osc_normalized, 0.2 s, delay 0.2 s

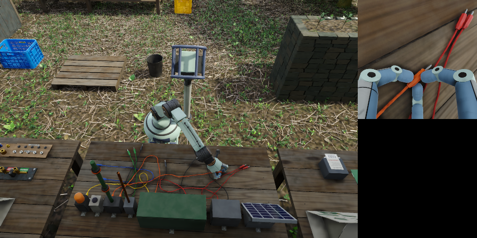R 483 436 6, -4 51 -86, 82 51 26, 15, tips 0 -16 132, 13 8 132, -13 8 132. Base. Camera 1263 189 1359, -67 -2 -74, -3 100 0

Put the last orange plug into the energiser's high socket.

[0.000, 0.000, 0.004, 0.000, 0.000, 0.000, 1.00, 0.000, 0.011, -0.006, -0.012, -0.009, -0.008, 0.018, -0.012, -0.005, 0.000, 0.000, 0.000]
